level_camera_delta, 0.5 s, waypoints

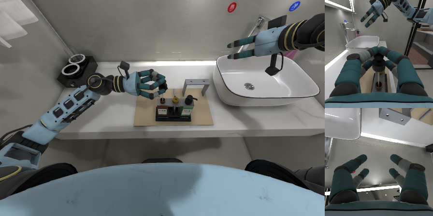R 279 233 384, -25 64 72, -94 1 -33, 49, tips 19 -33 131, 19 32 131, -19 33 131, -19 -32 131. L -4 299 281, 100 2 6, 6 1 -100, 0, tips 19 6 130, 19 -7 130, -19 -22 131, -19 22 131. Camera 564, 0 86 50, 100 0 0

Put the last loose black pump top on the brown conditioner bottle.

R500500500500500500501t500499500i500500500m500500500r500500500 L500572500500500500500t500496499i500505498m500509497r500492498
